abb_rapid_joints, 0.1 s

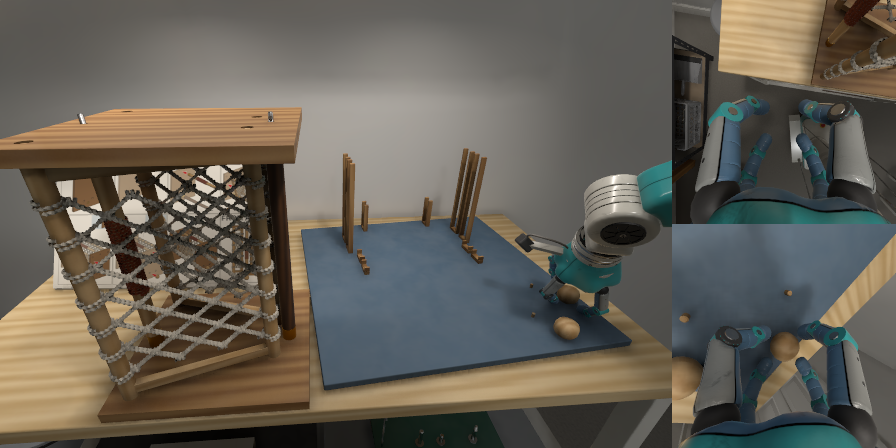R joints 47 67 -84 80 48 -49 144, 474 -541 33, 29 -35 -89, -14 -94 32, 43, tips 0 -28 123, 29 0 123, 0 29 123, -28 0 123. L joints 86 69 -101 128 -120 59 38, 423 253 220, 36 -3 -93, 61 -75 25, 46, tips 0 30 123, 30 0 123, 0 -30 123, -30 0 123. Torso joints 569. Base. Head -17 27. Camera 163 -27 393, 85 -26 -45, -29 -96 0
T_ROB_R: MoveAbsJ [46.9,66.6,-84.3,79.8,47.6,-48.6,144.4], vmax, fine, tool0;
T_ROB_R: g_MoveTo 43.1;
T_ROB_R: Set_thumb [0.0,-27.8,122.7];
T_ROB_R: Set_index [28.7,0.0,123.3];
T_ROB_R: Set_middle [0.0,28.7,123.0];
T_ROB_R: Set_ring [-28.4,0.0,122.9];
T_ROB_L: MoveAbsJ [85.9,68.9,-101.2,127.6,-120.3,58.8,38.1], vmax, fine, tool0;
T_ROB_L: g_MoveTo 46.3;
T_ROB_L: Set_thumb [0.0,30.1,123.1];
T_ROB_L: Set_index [29.8,0.0,123.2];
T_ROB_L: Set_middle [0.0,-29.6,123.3];
T_ROB_L: Set_ring [-29.7,0.0,123.4];
Set_torso [568.7];
Set_base [0.0,0.0,0.0];
Set_head [-17.0,27.0];

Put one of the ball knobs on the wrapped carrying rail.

T_ROB_R: MoveAbsJ [46.8,66.5,-84.4,79.6,47.5,-48.5,144.3], vmax, fine, tool0;
T_ROB_R: g_MoveTo 41.6;
T_ROB_R: Set_thumb [0.0,-26.2,122.9];
T_ROB_R: Set_index [26.2,0.0,123.3];
T_ROB_R: Set_middle [0.0,26.2,122.9];
T_ROB_R: Set_ring [-26.0,0.0,122.9];
T_ROB_L: MoveAbsJ [86.0,68.8,-101.2,127.6,-120.3,58.8,38.1], vmax, fine, tool0;
T_ROB_L: g_MoveTo 45.5;
T_ROB_L: Set_thumb [0.0,30.0,123.0];
T_ROB_L: Set_index [30.3,0.0,123.2];
T_ROB_L: Set_middle [0.0,-29.5,123.5];
T_ROB_L: Set_ring [-29.7,0.0,123.5];
